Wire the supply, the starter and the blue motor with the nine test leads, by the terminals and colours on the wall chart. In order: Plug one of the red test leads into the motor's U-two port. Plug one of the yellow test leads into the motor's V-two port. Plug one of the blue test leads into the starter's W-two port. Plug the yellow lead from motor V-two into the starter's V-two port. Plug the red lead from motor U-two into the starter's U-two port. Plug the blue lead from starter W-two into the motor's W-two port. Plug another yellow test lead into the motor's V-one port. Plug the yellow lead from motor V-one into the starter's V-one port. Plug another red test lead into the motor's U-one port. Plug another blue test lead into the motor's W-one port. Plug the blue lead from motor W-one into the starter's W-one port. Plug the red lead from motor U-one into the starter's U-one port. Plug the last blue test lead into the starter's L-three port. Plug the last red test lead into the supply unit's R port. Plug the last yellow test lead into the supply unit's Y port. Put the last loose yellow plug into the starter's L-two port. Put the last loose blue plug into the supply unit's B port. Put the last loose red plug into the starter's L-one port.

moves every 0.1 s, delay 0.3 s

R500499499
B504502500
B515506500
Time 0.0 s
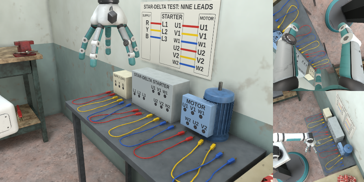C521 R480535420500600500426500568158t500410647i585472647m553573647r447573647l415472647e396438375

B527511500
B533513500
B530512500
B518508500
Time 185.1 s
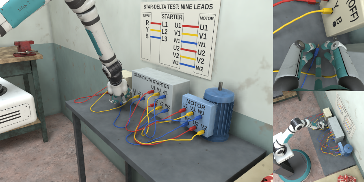C521 R478611527508580559591518462037t500473646i525492647m516521646r484521647l474492646e439476444

R503513502500495501500
R502510502501498500500i499500500r501499500l501500500
R501506501t500504500i497501500m498498501r502498500l503501500
R500503500t500505498i492502497m496495498r504493497l507502497
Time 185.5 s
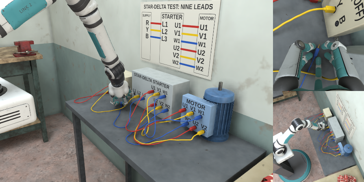C521 R479614528504580560593519468037t500473646i525492647m516521646r484521647l474492646e441479445

Rt500513494i482506491m489485491r510485491l517506492
R500502499t500518491i474508485m484479485r515478485l524508486
Rt500518490i476508484m485479484r515478483l525509484
R500500499t500514492i481506486m488484487r512477483l522512483
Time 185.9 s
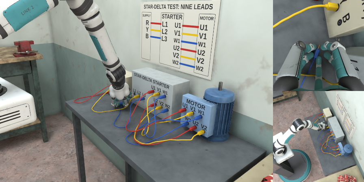C521 R480617528504580560593519468029t500477645i521493645m514518646r488518645l479493645e442482446

R500500499t500515491i481507485m487483485r513475480l524514480
Rl524515480
Ri481507485m487483484
R500498499t500515490i481507485m487482483r513475478l525515479
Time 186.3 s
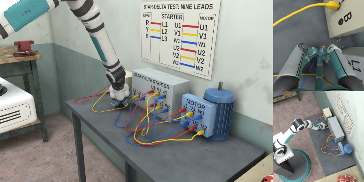C521 R480618529504580560593519468007t500488640i507497638m506507639r496513641l488491642e443482447

R500490496
R499480493m486482483
R496476496500504500500r513474478
R492479503500509500500t500515490i480507484
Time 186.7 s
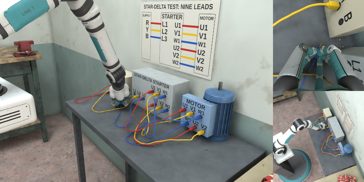C521 R479618528504580560593519468006t500489641i506497638m506507639r497512642l489491642e443482447

R488486510500513500500l525515478
R488491513500515500500
R491494510501514500500
R494495506502511499500
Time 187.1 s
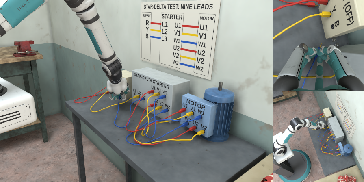C521 R477609529510580560590519460006t500489641i506497639m506507640r497512642l489491642e439475444

R497495503502510499500
R497495502502509499500
R497495503502509499500
R498495503503510498500
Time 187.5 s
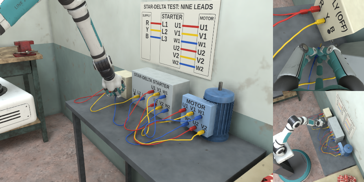C521 R474607533521579558581519444006t500489641i505497639m506507640r497512642l489491642e432473447

R498495502503510498500
R498495502503511498500
R498494503503512498500
R497494504503514498500
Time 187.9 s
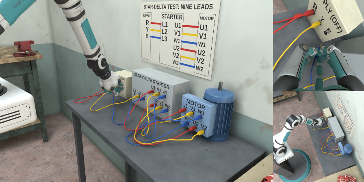C521 R473605534531576557573520434006t500489641i505497639m506507640r497512642l489491642e428472448

R495494507503515498500
R493495509502515499500
R492496511501516499500
R490498513501517499500
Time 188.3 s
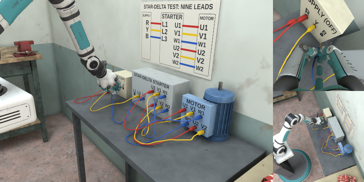C521 R472603537543573553560521423006t500489641i505497639m506507640r497512642l489491642e424472450

R493501513500514500500
R499504512500509501500
R503504509500505500500
hold
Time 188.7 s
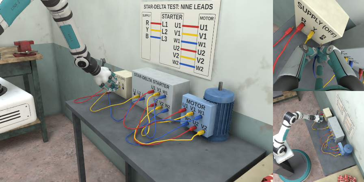C521 R469602542555572543541522411006t500489641i505497639m506507640r497512642l489491642e417475455

hold
hold
R501498499
R506498502499502502500
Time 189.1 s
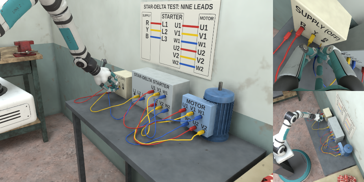C521 R470604545558572539535521409006t500489641i505497639m506507640r497512642l489491642e416479458

R509499504498504503500
R508501503499503503500
R505503500
R503503499
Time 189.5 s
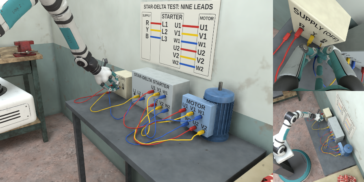C521 R471603546557573537533521408006t500489641i505497639m506507640r497512642l489491642e416480458

R502502499
R503500499
R503499500
R505499503
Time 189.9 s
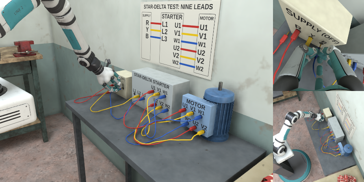C521 R473605547556574536531521407006t500489641i505497639m506507640r497512642l489491642e418482459

R508499505
R511499506
R511499506
R509499505
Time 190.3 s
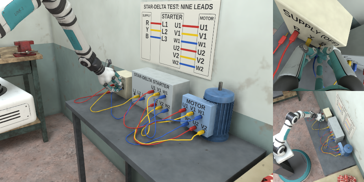C521 R475605548556574536531521407006t500489641i505497639m505507640r496513642l489491642e419483460

Rt500515489
R502499500
R498499497
R498499497i481507484
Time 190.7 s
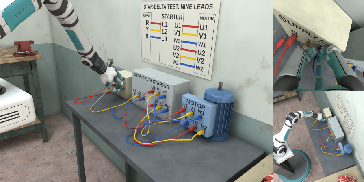C521 R477605549556575536531521407006t500489641i505498638m505508640r496513643l489491642e420485460

R499499497
R499499497
hold
Rt500512492i485506488m490485487r511479484l520511484
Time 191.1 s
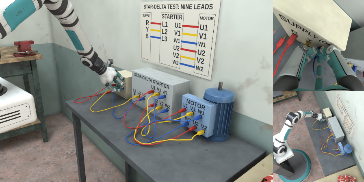C521 R476605549556574536531521407006t500489641i505497639m505507640r496513643l489491642e419484460

Rt500504497i495502496m496495496r504492495l507504495
Rt500499500i500500501m500501500r499500500l499500500
Ri501500500
Rt500500499m500500499r500500499
Ri500500499m500500499r500500499l500500499
Rt500498500i504499500m502502500r498502500l497500500
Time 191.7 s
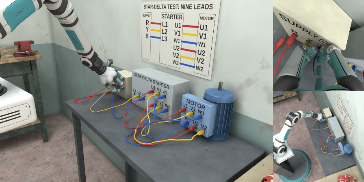C521 R476605549556574536531521407009t500487642i506497640m506508640r496514643l488490643e419484460

Rt500490503i513496504m507509504r492506502l490500502
Rt500489503i516496505m508511504r491507502l489500502
Rt500490503i516496506m507510505r491506502l490501503
Rt500494502i518495506m505507503l492501502
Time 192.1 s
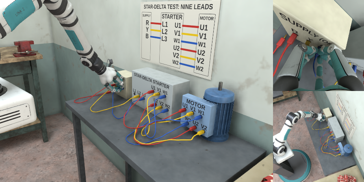C521 R476605549556574536531521407017t500483643i510496640m509512641r493517644l484490644e419484460

Rt500496502i519494507r497502501l494501502
Ri521494507l495501502
R502497500i523493507l496500501
R501496499i524493507l497500501
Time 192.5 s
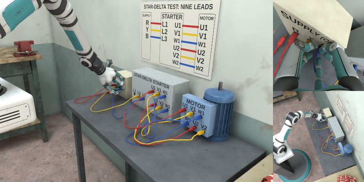C521 R475606548556574536531521407038t500473646i516495642m516521646r484523646l475491646e419484460

R501495499i525492506r499500500
R501494499i525492506
R501491499i524492505
R501487499i523492505l501500500
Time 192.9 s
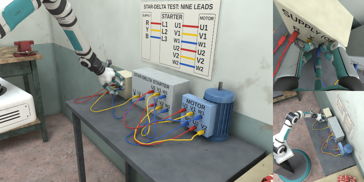C521 R474606548556574536531521407040t500471647i521494645m516523646r484523646l471491647e419483460

R501484500l502500499
R501482499
R499480498
R497479496t500502499i505497501r501499500l503500499
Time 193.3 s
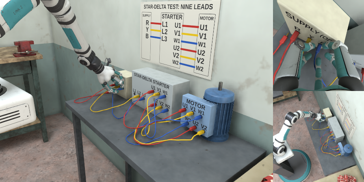C521 R474603547557574536531521407041t500471647i529492647m516523646r483523646l470491647e418481459

R493481493t500503499i494501498m499498499r502498499l504501499
R488484491t500508497i483505494m495493496r506492496l510503496
R478491496500502499500t500512494i474508489m490486492r510486492l516505492
R471498505500505499500t500514493i476508488m489484490r511484490l518506490
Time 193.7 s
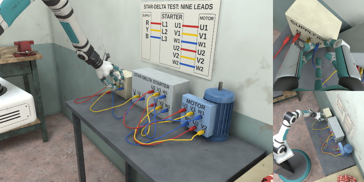C521 R472595546556574536531521407039t500473646i536488649m516522646r484522646l474492646e416475455

R469503519500506499500t500494503i504499503m503505504r496505504l494498504
R471505531501506499500t500490505l488496507
R471507537501507499500
R472507537501507498500
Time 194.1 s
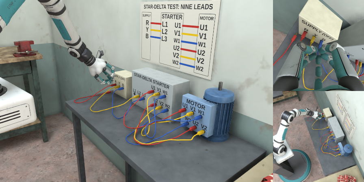C521 R461593549559573533526521406011t500484641i512496639m508510639r493510639l488496639e410475457

R480511534501506498500
R491517529501506499500m501501500
R503524520501505499500
R509527512501503499500
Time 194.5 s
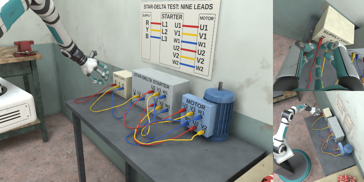C521 R450597563563572528518521404036t500474646i525492647m515521647r484521647l475492647e404485464

R510524504
R507517500
R503508498
R501502498
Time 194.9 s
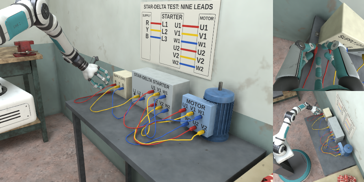C521 R452607571566571524512521403037t500473646i526492647m516522647r484521647l475492647e403503471

hold
hold
hold
R504504497501502500500
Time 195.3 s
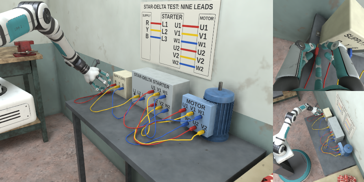C521 R453611571566571524512522403037t500473646i526492647m516522647r484521647l475492647e404507472

R506508495501505500500m499500500
R507509496500504500500
R507509498
R506510499m498504501
R506510499t500501500i498500500m497503501r502498500l502501500
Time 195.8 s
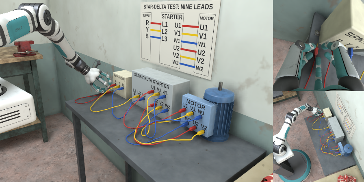C521 R454613570567571523509522403037t500473646i526492647m517520646r484521647l475492647e404509473

R505509499i496501499m497501500r503497499l503501499
R504507498501500501500t500508496i487504494m490493495r508489494l513504494
R504506498t500502500i497501500m496502501r502498500l502501500
R504507499t500503501i497501501m497504502r502497501l503501501
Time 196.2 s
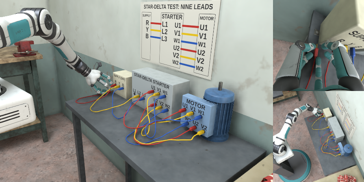C521 R455615570568570521508522403036t500474646i526492647m518518646r484521647l475492647e404513473

Rm499508503r497503502l494499502
R503507499t500503501i497501501l496499501
Rt500505500i496501500
Rt500505500i496501500
